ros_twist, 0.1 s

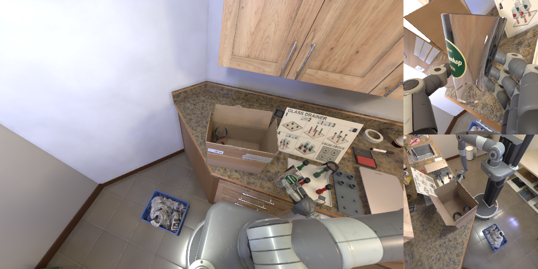R 422 -186 1019, 78 63 0, 42 -52 -74, 64, tips 0 -45 176, 30 46 178, 0 43 178, -30 40 178. Base. Camera 11 177 1851, 57 17 -80, 29 -96 0

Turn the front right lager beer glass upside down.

twist: {linear: {x: 0.001, y: 0.001, z: 0.017}, angular: {x: 1.44, y: 1.19, z: 0.00}}
gripper: {position: 0.049}
thumb: {thumb_x: 0.000, thumb_y: 0.000, thumb_z: 0.000}
index: {index_x: 0.000, index_y: 0.000, index_z: 0.000}
middle: {middle_x: 0.000, middle_y: 0.000, middle_z: 0.000}
ring: {ring_x: 0.000, ring_y: 0.000, ring_z: 0.000}
cmd_vel: {linear: {x: 0.000, y: 0.000}, angular: {z: 0.00}}
